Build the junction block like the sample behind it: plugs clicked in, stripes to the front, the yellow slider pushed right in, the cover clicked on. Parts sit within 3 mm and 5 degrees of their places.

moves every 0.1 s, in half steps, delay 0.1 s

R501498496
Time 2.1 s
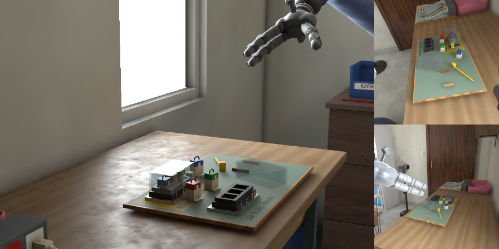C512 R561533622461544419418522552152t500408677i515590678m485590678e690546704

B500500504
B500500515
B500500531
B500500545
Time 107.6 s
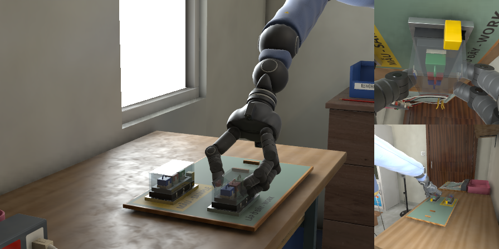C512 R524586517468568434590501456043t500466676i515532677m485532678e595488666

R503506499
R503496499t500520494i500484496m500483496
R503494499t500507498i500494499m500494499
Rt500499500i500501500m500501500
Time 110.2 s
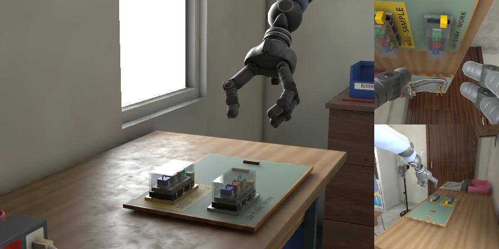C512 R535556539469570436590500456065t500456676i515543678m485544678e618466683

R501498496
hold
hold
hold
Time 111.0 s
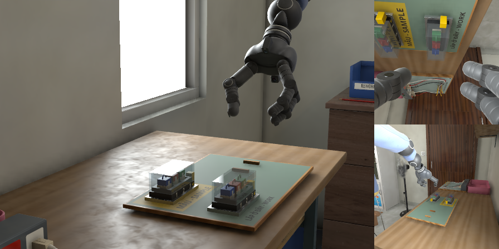C512 R535556540469571436590500456065t500456676i515543678m485544678e618465683

hold
hold
hold
hold
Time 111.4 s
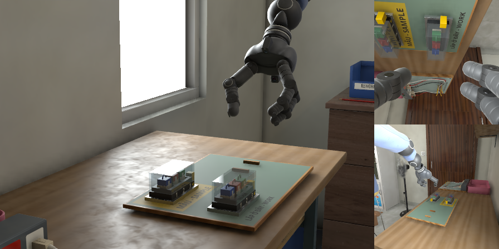C512 R535556540469571436590500456065t500456676i515543678m485544678e618465683

done
